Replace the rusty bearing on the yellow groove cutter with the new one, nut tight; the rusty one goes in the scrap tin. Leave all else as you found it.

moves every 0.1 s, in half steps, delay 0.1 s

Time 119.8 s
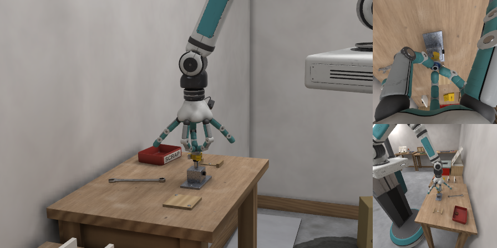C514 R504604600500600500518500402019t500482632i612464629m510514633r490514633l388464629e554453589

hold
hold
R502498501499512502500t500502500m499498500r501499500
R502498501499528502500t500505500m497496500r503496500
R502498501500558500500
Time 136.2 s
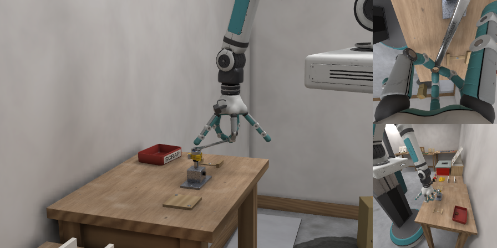C514 R531605627498600498485502599016t500486632i609465633m510513632r491514633l389463631e566448608

hold
hold
R510500491
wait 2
R505500497498496499500
R502500500498492499500
R499498502498490500500
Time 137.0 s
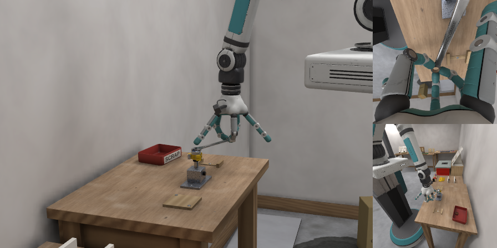C514 R531605627498600498484502599016t500486632i609465633m510514633r491515633l389463631e566448608

R496498507500490500500
R492498508500490500500
R492498508500490500500
R496498507500494500500
R501498504
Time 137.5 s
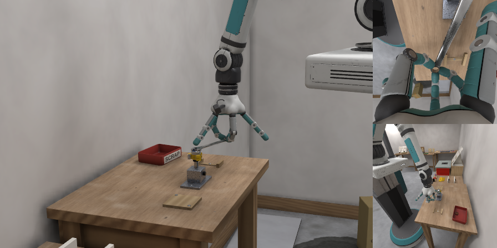C514 R529605629499600498476502597016t500486632i609465633m509513632r491514633l389463631e565450608

R506498509
R510494516
R514486523
R517478529
R514464525500504502500
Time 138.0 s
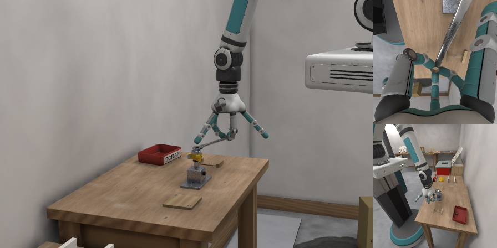C514 R531603633499600498475502597016t500486632i609465633m509513632r491514633l389463631e568448611

R506450515500510500500
R482440492500524500500
R454440472500534500500
R432466459500536498500
R418498452500532498500
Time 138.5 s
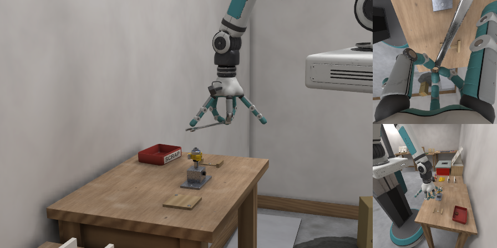C514 R525590632498600499495501600016t500486632i609465633m509513632r491514633l389463631e571442603

R414518449500530500500
R414522449500528502500
R417524448500528500500
R417524448500528500500
R418528450500530502500
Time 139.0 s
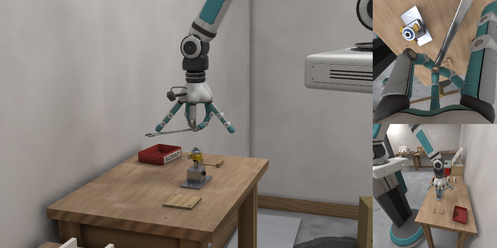C514 R500596617500600500524501597016t500486632i609465633m509513632r491514633l389463631e557453596

R420536451500532502500
R432554457500532500500
R444570466498532500500
R464584478499532502500
R480586486500528502500
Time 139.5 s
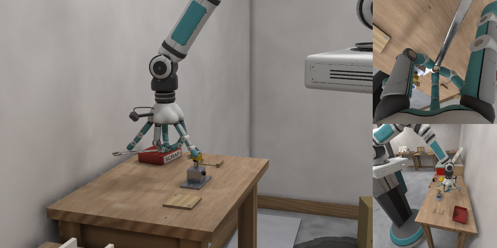C514 R481611606501600500552500585016t500486632i609465633m509513632r491514633l389463631e544472591

R492572494500520502500
R500552498500512502500
R504536501500506502500
R504526501
R502514501
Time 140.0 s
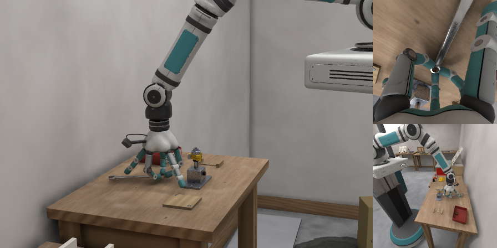C514 R479628604501600500564500577016t500486632i609465633m509513632r491514633l389463631e539485591

hold
hold
R502496500t500511491m493490492r507488491
Rt500504497m498496497r502496497
R502494500t500499500i501500500m500501500r500501500
hold
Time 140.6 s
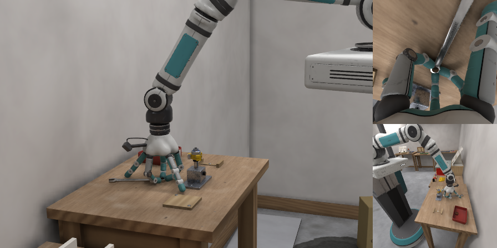C514 R478629604500600500563500577016t500486632i609465633m509513632r491514633l389463631e539485591

Rt500499500m501501500r500501500
R502494501i500500501r499501500
Rt500497499i498500502m502502499r498502499
R504492499t500492499i501499499m504505499r495505499
R504480499t500490500i502499498m505507500r495506500l499500499
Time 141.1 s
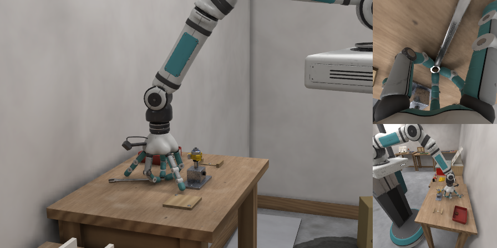C514 R478628604500600500563500577020t500483633i609465633m510515633r490516633l389463631e539484591

R502466500i504499497m504505500r496504500
R502454501
R502442501t500499500i503499497l499500499
R502426501
R504414499
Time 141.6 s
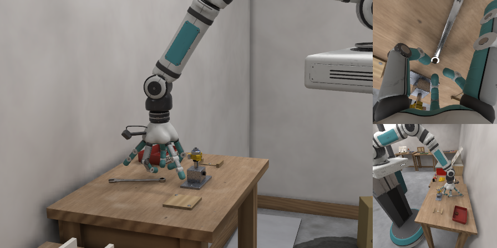C514 R478616604500600500563500577037t500474632i612464630m515521632r485521632l388463630e543473590

R506408499
R510408500
R528412495
R549420490
R569436486
